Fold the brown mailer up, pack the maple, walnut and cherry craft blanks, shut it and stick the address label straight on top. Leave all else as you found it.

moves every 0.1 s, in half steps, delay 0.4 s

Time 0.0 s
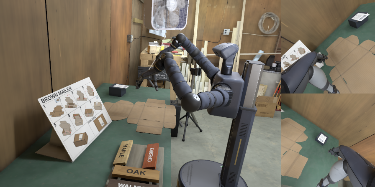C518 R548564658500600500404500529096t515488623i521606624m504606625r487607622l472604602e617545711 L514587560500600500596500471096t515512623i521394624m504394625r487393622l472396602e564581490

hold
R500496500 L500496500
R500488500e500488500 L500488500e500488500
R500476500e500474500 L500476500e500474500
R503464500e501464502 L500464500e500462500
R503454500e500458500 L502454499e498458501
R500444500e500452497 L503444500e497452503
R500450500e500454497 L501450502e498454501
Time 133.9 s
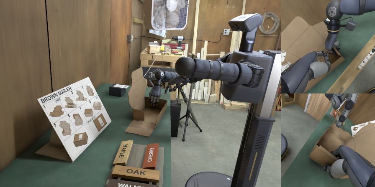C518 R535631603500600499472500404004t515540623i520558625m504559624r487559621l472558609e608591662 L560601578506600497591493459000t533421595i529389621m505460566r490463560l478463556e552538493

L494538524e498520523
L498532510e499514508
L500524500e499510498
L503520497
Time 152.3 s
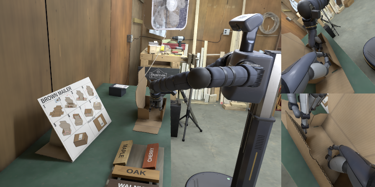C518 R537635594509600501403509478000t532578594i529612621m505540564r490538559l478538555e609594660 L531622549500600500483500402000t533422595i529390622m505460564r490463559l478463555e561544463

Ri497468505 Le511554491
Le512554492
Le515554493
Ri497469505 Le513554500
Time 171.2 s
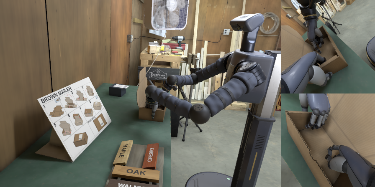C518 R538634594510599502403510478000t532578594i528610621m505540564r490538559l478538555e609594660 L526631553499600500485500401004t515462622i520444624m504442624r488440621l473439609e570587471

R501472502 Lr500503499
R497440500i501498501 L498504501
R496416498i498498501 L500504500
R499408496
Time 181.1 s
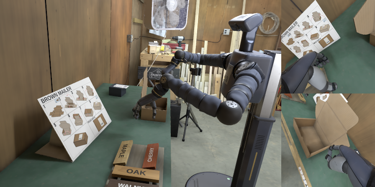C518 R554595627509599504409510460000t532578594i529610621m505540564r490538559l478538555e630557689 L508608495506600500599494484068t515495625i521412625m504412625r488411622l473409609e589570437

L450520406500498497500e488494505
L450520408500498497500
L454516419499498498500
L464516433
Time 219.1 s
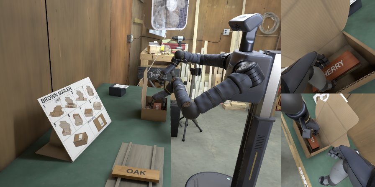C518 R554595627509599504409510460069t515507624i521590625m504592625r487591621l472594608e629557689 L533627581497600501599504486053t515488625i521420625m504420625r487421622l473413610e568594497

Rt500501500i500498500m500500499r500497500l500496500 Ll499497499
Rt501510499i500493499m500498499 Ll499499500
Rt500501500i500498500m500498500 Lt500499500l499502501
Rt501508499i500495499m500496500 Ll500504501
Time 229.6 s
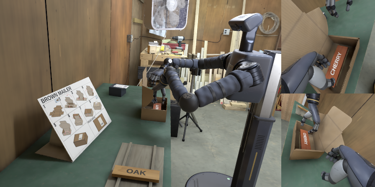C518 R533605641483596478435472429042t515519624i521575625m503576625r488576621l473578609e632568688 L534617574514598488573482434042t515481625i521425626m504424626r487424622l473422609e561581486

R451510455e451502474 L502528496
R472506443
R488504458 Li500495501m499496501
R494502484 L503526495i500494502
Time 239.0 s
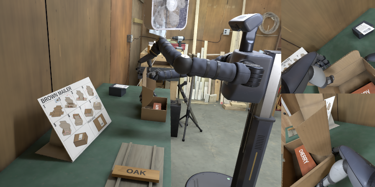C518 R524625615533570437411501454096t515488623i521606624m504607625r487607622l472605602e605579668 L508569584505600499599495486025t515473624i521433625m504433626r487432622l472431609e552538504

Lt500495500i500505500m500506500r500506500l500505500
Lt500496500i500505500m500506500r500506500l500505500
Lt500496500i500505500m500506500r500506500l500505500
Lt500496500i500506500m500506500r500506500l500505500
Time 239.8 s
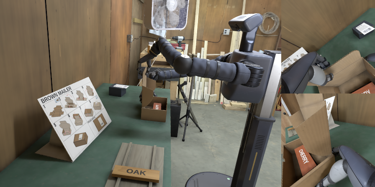C518 R524625615533570437411501454096t515488623i521606624m504607625r487607622l472605602e605579668 L508569583505600499599494486007t515465624i521442626m504445626r487444622l472441609e552538504

Lt501485494i499506497m500505497
Lt503476489i499511495m501507496r501504498
Lt503472487i499512494m501508496r501505498l501502499
Lm501508496l502502499
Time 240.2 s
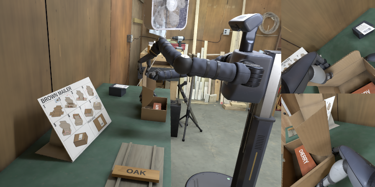C518 R524625615533570437411501454096t515488623i521606624m504607625r487607622l472605602e605579668 L508569583505600499599494486000t515463625i521448625m504448626r487448622l472447609e552538504

Li498512495r501505498l501502499
Lr501506497
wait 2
L503498500502498506500
L510498499503498521500
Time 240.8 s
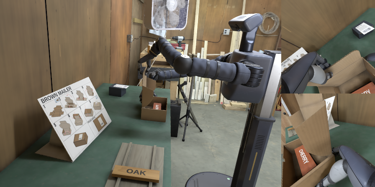C518 R524625614533570437411501454096t515488623i521606624m504607625r487607622l472605602e605579668 L508570583506600499599494486000t515462624i522450625m504449625r487450622l472450609e552538504

L514500498505498533500
L516500497506500537500
L516504497506500537500e500502476
L516506497504498536500
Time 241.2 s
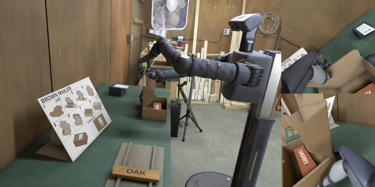C518 R523625615533570437411501454096t515488623i521606624m504607625r487607622l472605602e605579668 L509569583499600500599501486000t515462624i521449625m504450625r486450622l472450609e552539502

L514508498504498536500
L513512497504498539500
L511516498504498539500
L510520497506498537500
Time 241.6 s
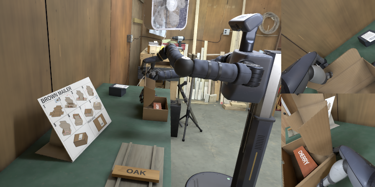C518 R524625615533570437411501454096t515488623i521606624m504607625r487607622l472605602e605579668 L511569583471596504595529486000t515462624i521449625m504450625r486450622l472449610e552539497

L509524498506498537500i498513494m500506497r502506498e498520501
Ri501498501 L506528498504496536500e498520510
L505530496506496534500e498524513
L503532497507498536500
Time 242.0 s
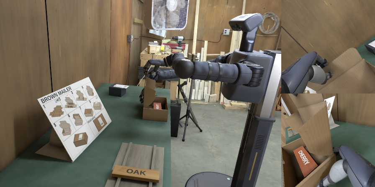C518 R524625615533570437411501454096t515488623i521607624m504607625r487607622l472605602e605579668 L513570583445583508582555487000t515461624i522449625m504450625r486450622l471448610e552543495

L502534496506498537500t503475489m501507497r502508496l502505498
L502536496506496537500
L499536496507496536500e501532526
Ri501498501 L497532497507498536500
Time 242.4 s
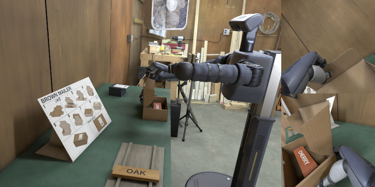C518 R524625615533570437411501454096t515488623i521607624m504607625r487607622l472605602e605579668 L515572583425565511564576490000t515460623i519448625m503449625r487449623l471447610e552546496

L497530497507498536500
L497530497507498536500r501507497l500503499e507560515
L495530497507498536500e512578505
L493530498506498537500e517582501
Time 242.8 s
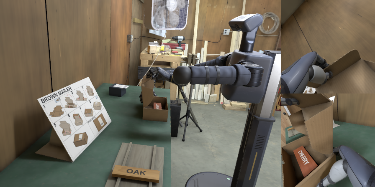C518 R524625615533570437411501454096t515488623i521606624m504607625r487607622l472605602e605579668 L516576583410541513540591494000t515461624i519449625m503449626r487450622l472449609e552552501

L493530498506498537500e520578504
Ri500499500 L490530498507500536500e524576506
L492524499508500530500r502508496e522560507
L495516497503498516500
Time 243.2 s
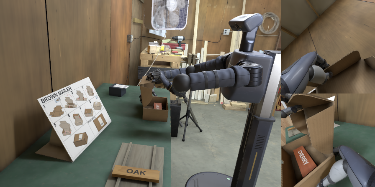C518 R524625615533570437411501454096t515488623i522605625m504607625r487607622l472605602e605579668 L515579583402514514514599497000t514461624i519449625m503449626r487449623l471449609e554565503

Ri500501500 L496508498501498504500
hold
Ri499501500
hold
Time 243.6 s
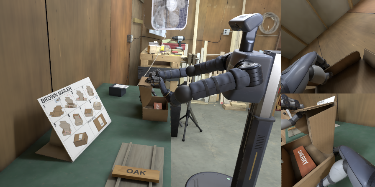C518 R524625614533570437411501454096t515488623i522604625m504607625r487607622l472605602e605579668 L515582583401493514493600500000t514462624i519449625m503449626r487450623l471450609e558576503

hold
L500500500500500500500
Li501511495
hold
hold
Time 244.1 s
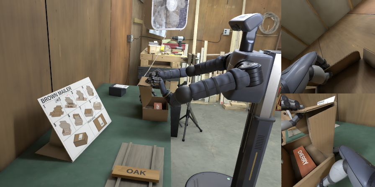C518 R524625614533570437411501454096t515488623i521606624m504607625r487607622l472605602e605579668 L515582583401493514493600500000t514462624i519449625m503449626r487450623l471450609e558576504

Lt503475489i498510496m501506497l500502500
Lt501487496i499505498m501503499r501504498l500501500
Ri501500500 Lt499500500i499500500m500499500r500499500l500499500
Lt500502500i501498500m500498500r500498500l499498500
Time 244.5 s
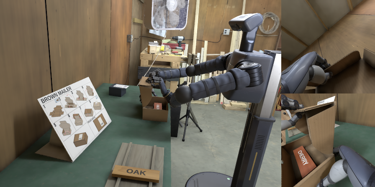C518 R524625614533571437411501454096t515488623i521606624m504607625r487607622l472605602e605579668 L515582583401492514492600499000t515462624i522449625m503449625r487450622l471450609e558576503

Lt500502500i500497500m499497500r500497500l499497500
Lt500504500i501497500m500497500r500496500l499496500
Lt500508500i500490500m500489500r499488499l500487499
Lt500516500i500484500m500482500r499479498l501477499
Ri500502499 Lt501522500i500473499m500472498r501474498l504472498
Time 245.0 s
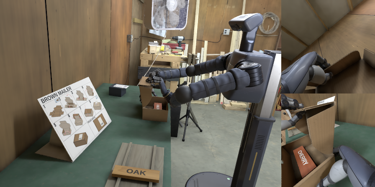C518 R524625614533570437411501454096t515488623i521605625m504607625r487607622l472605602e605579668 L515582583401492515492600500002t514464624i522446625m503447626r487447623l471447610e558576503

Ri500502499 Lt501526500i498469497m501476499r502475500l507466495
Lt500517500i499479499m501484499l507475494
Li499492500m501492500l506482493
Ri500503499 Lt500502500i500501502l504491494
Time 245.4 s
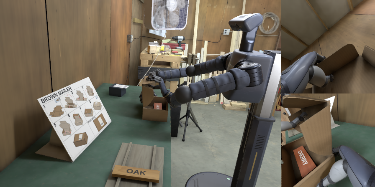C518 R524625614533570437411501454096t515488623i521604625m504607625r487607622l472605602e605579668 L515582583401493514493600500035t515479625i522429625m503428626r486426621l472424609e558576504

hold
Ll504501500
L506500498500500497500l499508505
L515498495502498493500i500502500l500509505e508518485
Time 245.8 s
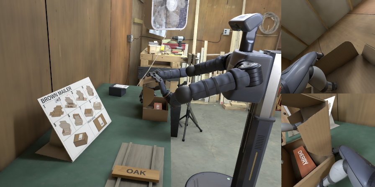C518 R524625614533570437411501454096t515488623i521603625m504607625r487607622l472605602e605579668 L515582583401493514493600500070t515495625i521409625m504411625r488411622l475396602e558576504

L525494495501498492500t500497500i500501500m500501500r499504500l497504503e513530478
L532492494499500493500t500493500i500502500m500502500r499500500l498498499e513530475
L542488493499500490500t500501500i500499500m500500501l499507503e515530474
L554484493498500486500t500503500l499506503e522538473
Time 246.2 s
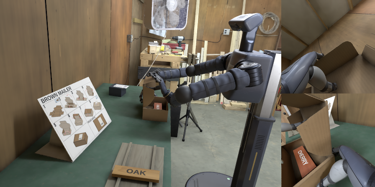C518 R524625615533570437411501454096t515488623i521604625m504607625r487607622l472605602e605579668 L516582583401495513495600500070t515496625i521411626m504411625r488411622l474401605e558578502

L565476489496504480500t500504500i500499500m500499500l500507503e525540468
L566466488495506473500r500499500e527540467
L549458487494510468500e516522470
L526456488492514470500
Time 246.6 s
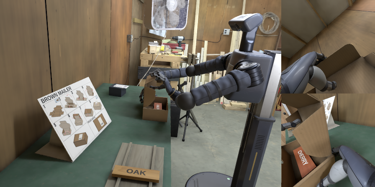C518 R523625615533570437411501454096t515488623i521604625m504607625r487607622l472605602e605579668 L525580581401504513504600499068t515494625i521411626m504411626r487411622l472406608e562585497

R500500500 L509456489491516468500
L502456490491516468500
L499456490491516468500
L499458490491516468500e482456476
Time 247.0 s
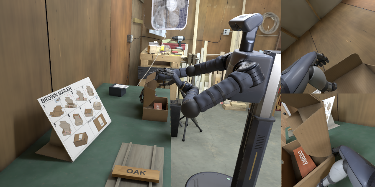C518 R524625614533570437411501454096t515488623i521604625m504607625r487607622l472605602e605579668 L536573579406527519526596493070t515495625i521411626m504411625r487410622l472409608e565589490

L496460493490516467500e482454482
L493464495490514467500e482454489
L487468498490510467500e483456502
L482472500488504465500e481458511
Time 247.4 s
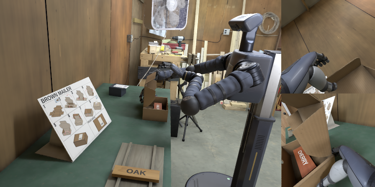C518 R524625614533570437411501454096t515488623i521604625m504607625r487607622l472605602e605579668 L536564577418550527547586482070t515495625i521411626m504411625r487410622l472409608e562581485

L475478505487502464500e480448520
L472482508487498464500e480448523
L470484508488496465500e484454530
L467488510488494465500
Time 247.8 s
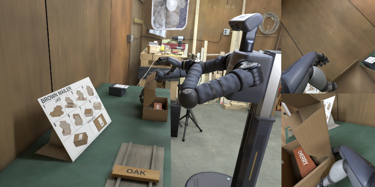C518 R524625614533570437411501454096t515488623i521604625m504607625r487607622l472605602e605579668 L534558576435571528565570472070t515495625i521411626m504411625r487410622l472409608e558572484

L464490510487494464500
L464490510486494465500
L467492510487492466500
L465494512487492466500
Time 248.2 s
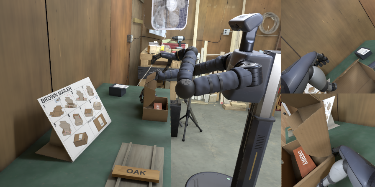C518 R524625614533570437411501454096t515488623i521604625m504607625r487607622l472605602e605579668 L528556578456588519582547468070t515495625i521411626m504411625r487410622l472409608e554562490

L464498513487492466500e494456536
L465504514490492467500e495440528
Re503502500 L465514514490490467500e498440525
Re502500499 L465520517491490465500e502446533
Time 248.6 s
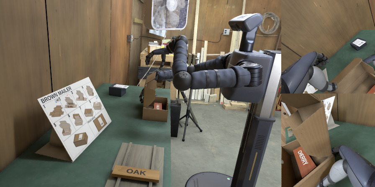C518 R524625614533571437411501454096t515488623i521604625m504607625r487607622l472605602e605579668 L522554580481598508593520469070t515495625i521411626m504411625r487410622l472409608e552555500

L466528522491488465500e506452537
L466536524493486467500e508460549
L464538523494486468500
L464540523493488467500
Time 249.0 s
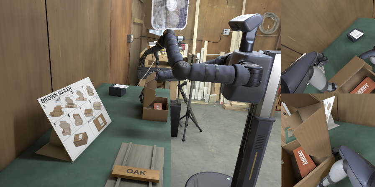C518 R524624614533571437411501454096t515488623i521604625m504607625r487607622l472605602e606579668 L515557583507600499596493475070t515495625i521411626m504411625r487410622l472409608e552543507

L475532517495490475500
L491514508e507488526
L499502498500498500500e500492500
hold
